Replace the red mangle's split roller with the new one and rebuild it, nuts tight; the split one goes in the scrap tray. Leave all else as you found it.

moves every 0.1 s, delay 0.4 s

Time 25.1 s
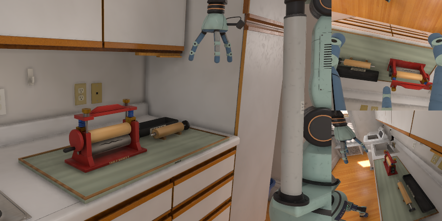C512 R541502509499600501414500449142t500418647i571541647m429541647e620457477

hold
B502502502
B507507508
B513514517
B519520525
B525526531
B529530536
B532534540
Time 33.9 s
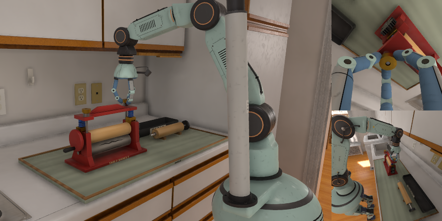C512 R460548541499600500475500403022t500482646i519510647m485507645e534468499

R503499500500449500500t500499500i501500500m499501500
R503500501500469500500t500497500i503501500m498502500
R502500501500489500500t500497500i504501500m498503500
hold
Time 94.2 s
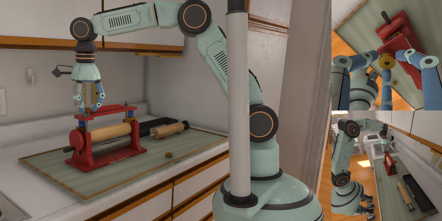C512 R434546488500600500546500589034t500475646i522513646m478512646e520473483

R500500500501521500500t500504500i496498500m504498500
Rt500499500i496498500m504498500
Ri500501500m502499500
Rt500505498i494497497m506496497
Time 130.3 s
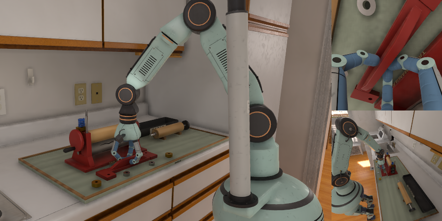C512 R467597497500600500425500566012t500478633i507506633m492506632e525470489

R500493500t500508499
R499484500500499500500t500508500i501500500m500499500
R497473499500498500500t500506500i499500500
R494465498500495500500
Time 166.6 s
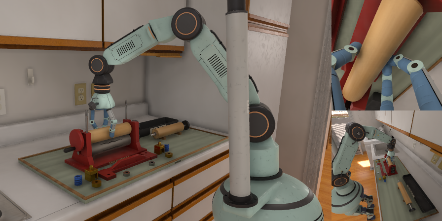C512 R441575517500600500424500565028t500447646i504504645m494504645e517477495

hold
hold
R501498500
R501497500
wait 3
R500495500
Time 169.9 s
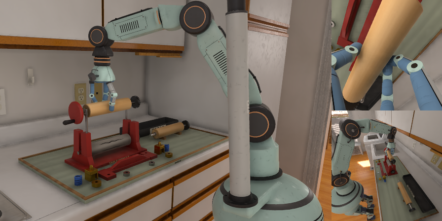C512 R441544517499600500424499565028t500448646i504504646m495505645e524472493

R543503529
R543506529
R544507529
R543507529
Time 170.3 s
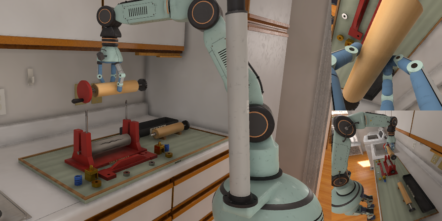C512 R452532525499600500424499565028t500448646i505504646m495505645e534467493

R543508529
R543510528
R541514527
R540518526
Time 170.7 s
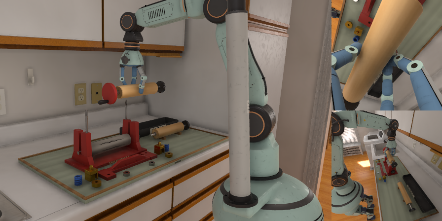C512 R471536537499600500424499565028t500448646i505504646m495505645e545462493

R538523525
R536527524
R534530523500501499500
R534531523
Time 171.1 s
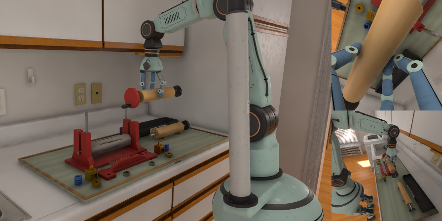C512 R489543549499600500424499565028t500448646i505504646m495505645e552460492

R534531523
R533531522
R534531522
R533531522
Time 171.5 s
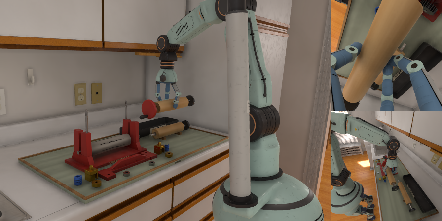C512 R505556559499600500425500566028t500448646i505504646m495504645e554461495

R534531522
R533532522
R529531519
R524531515
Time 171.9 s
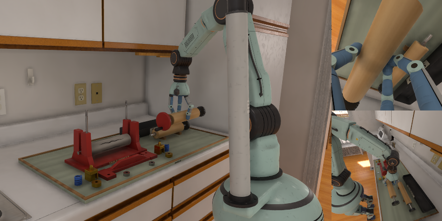C512 R520571569499600500424500566028t500448646i505504646m495504645e553463503

R514525509
R505518504
R500511500
R499507499
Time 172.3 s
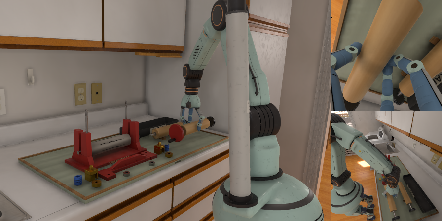C512 R533585577499600500424500565028t500448646i505504646m495505645e553467514

R500503499
hold
hold
R500502500t500519497i479486483m521487484
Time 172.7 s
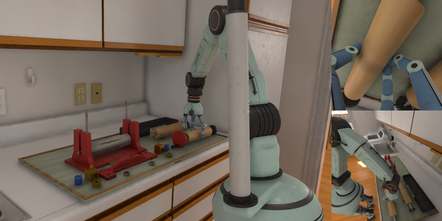C512 R534592578500600500424500566028t500448646i504504645m495504645e552469518

Rt500499500i499500500m501500500
Rt500498500i502501500m498501500
Rt500497500i503502500m497502500
Rt500493500i515508501m486508501
Rt500479499i531517501m468518501
Rt500475500i539521502m458523502
Rt500483501i547526499m457523502
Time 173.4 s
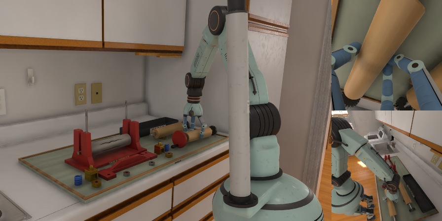C512 R534592578500600500424500566033t500444646i507506646m493506646e551470518

Rt500495501i538521499m465519500
Rt500498501
Rt500498500i511506498m487507498
Ri504502499m494503498
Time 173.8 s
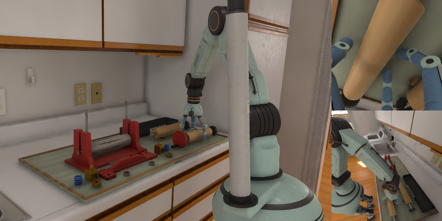C512 R534592578500600500424500566097t500421646i538523649m460524648e551470518

Rt500499499
R500496500
R500489500t500501500
R500479499t500513500i490494500m510494500
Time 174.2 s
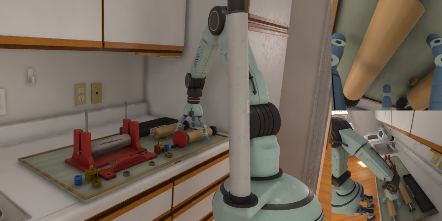C512 R534592578500600500424500566142t500417647i570540647m431540648e551470518

R500471499
R495469491t500511499i491495499m509495499
R487472477t500507499i492495499m509495499
R480477465t500506500i491495500m508495500
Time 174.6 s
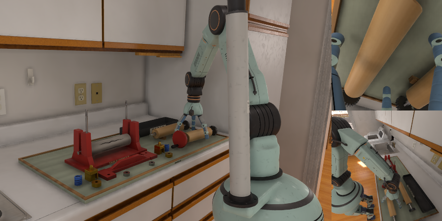C512 R534589578500600500425500566142t500418647i571541647m430540647e552468515

R476482458t500505500i496498500m505497500
R475486456t500506500i496498500m503498500
R475487456t500505501i487493500m514492500
R475487455t500499500i498499500m501500500
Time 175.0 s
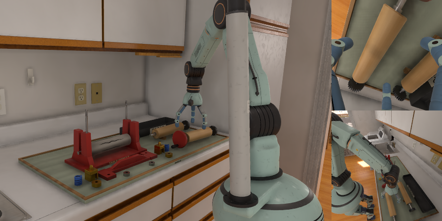C512 R530576572500600500425500566116t500433646i557533647m444533646e555463503

R475487455t500500501i497498500m503499500
R476487455t500501500i505503500m494503500
R475487456
R474487455
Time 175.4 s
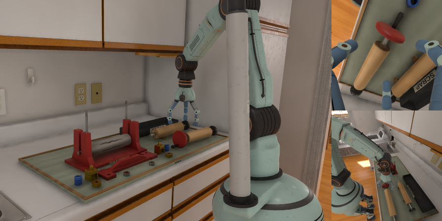C512 R519570552500600501425500566098t500440647i548528647m453527647e558459490

R475487455
R474487456
R472487457
R466489464
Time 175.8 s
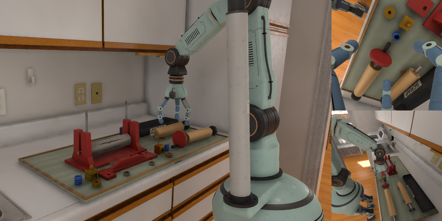C512 R508564533500600501425500566103t500440647i551530647m449529647e564457482

R457493474
R450498487
R447502500
R448504510
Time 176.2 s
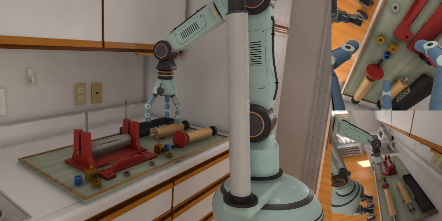C512 R496558514500600501425500566104t500440647i552530647m448529647e565457482

R448506514500499501500
R449507515
R448507515
R453512514
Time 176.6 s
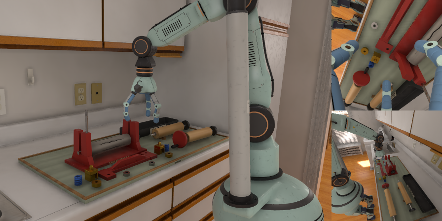C512 R475558511501600500425500566104t500440647i552530647m448529647e548461487

R462522512
R474526508
R488523504
R496516501
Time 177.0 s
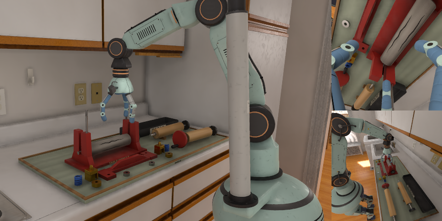C512 R453560517500600500424500565104t500440647i552530647m448529647e529469493

hold
R500502500500500500500
hold
hold
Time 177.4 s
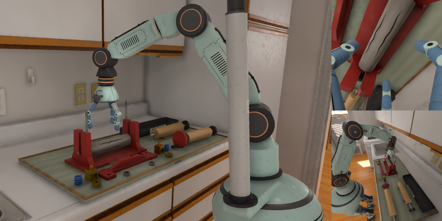C512 R444570520500600500424500565104t500440647i552530647m448529647e520475496

R501506501
R500513501
R500520500
R499524500
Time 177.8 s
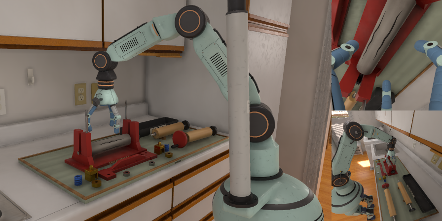C512 R444571520500600500424500565104t500440647i552530647m448529647e520475496

R500524500
R500521500
R500515500
R500510500
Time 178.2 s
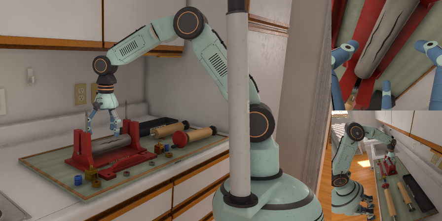C512 R444577520500600500424500565104t500440647i552530647m448529647e517477497

R500505500
hold
hold
Rt500507500i497498500m504498500
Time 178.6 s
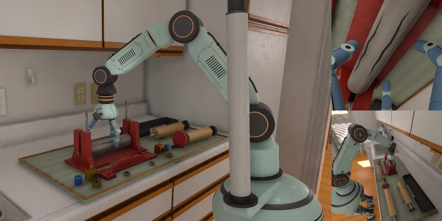C512 R444586520500600500424500565104t500440647i552530647m448529647e515480497

hold
Ri497498500m504498500
Rt500501500i496498500m504498500
Rt500496500i496498500m504498500
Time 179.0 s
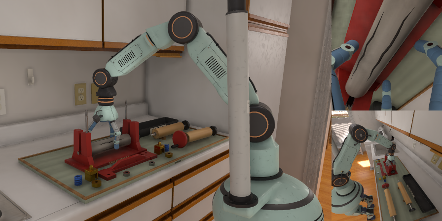C512 R444586520500600500424500565102t500441647i552530647m449529647e515480498

Ri496498500m504498500
Ri496498500m504498500
Ri496498500m504498500
Ri496498500m504498500
Ri496497500m504498500
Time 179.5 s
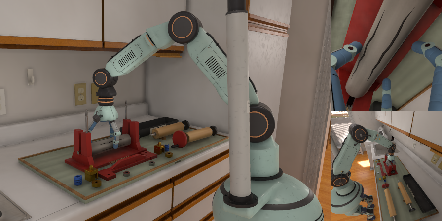C512 R444586520500600500424500565092t500444647i547527647m454526647e515480497

Ri496497500m504498500
Ri496497500m504497500
Ri496498500m504497500
Ri495498500m504497500
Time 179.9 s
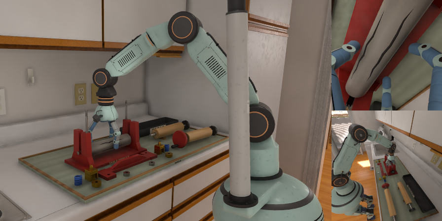C512 R444586520500600500424500565087t500442647i542525647m459524647e515480497

Ri495497500m505498500
Ri495497500m505498500
Ri495497500m505498500
Ri495497500m505497500
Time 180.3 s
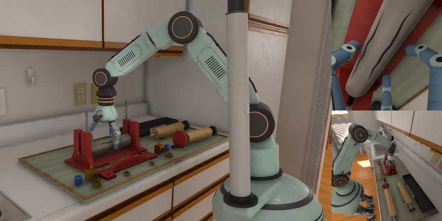C512 R444586520500600500424500565079t500442647i537522647m463521647e515480497

Ri495497500m505497500
Ri495497500m505497500
Ri495497500m505497500
Ri495497500m505497500
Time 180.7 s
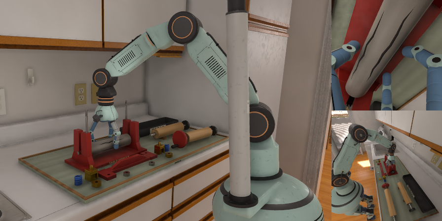C512 R444586520500600500424500565071t500442647i531518647m469518647e515480497

Ri495497500m505497500
Ri495497500m505497500
Ri495497500m505497500
Ri495497500m505497500
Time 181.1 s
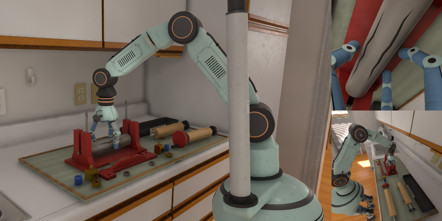C512 R444586520500600500424500565062t500442647i526515647m475515647e515480497

Ri495497500m505497500
Ri495497500m505497500
Ri495497500m505497500
Ri495497500m505497500
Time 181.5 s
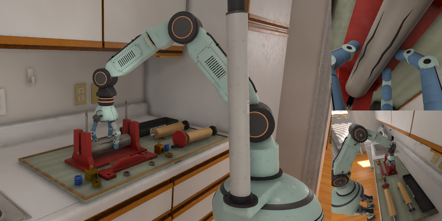C512 R444586520500600500424500565053t500442647i520512647m481512647e515480497

Ri494497500m505497500
Ri494497499m505497499
Ri494496499m506496499
R501500500i494496499m505496499
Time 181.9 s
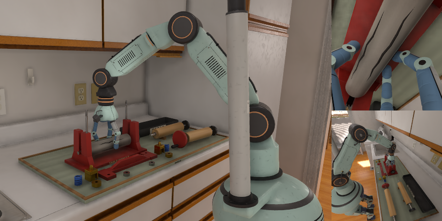C512 R444586520500600500424500565045t500442647i514508647m486508647e515480497

Rm505497500
Ri495496499m505496499
Rt500506499i494495496m506495496
Rt500521498i480487485m520487485
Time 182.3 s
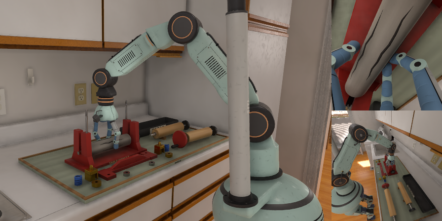C512 R444586520500600500424500565037t500442647i509506647m491506647e515480498

Rt500535493i467479468m533480468
Rt500544487i460476453m539476454
Ri461476454
Rt500543486i460475454m539476454
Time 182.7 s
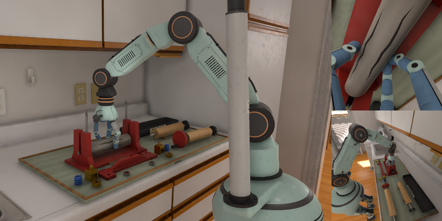C512 R444587520500600500424500565030t500446646i506505647m494505647e515480498

Rt500543487i461475454
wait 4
R499497500
hold
R500498500
hold
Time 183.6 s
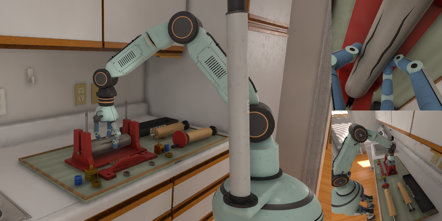C512 R444587520500600500424500565027t500449646i504505646m495505646e515480497

hold
R500495500
R499491501
R499487501
R500484501
R499482501
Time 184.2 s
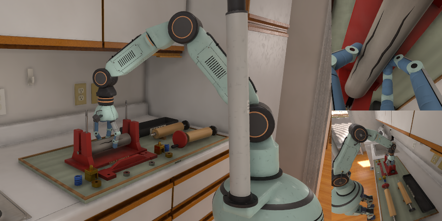C512 R444586520500600500424500565027t500449646i504505646m495505646e515479497

R499483500
R499489500
hold
hold
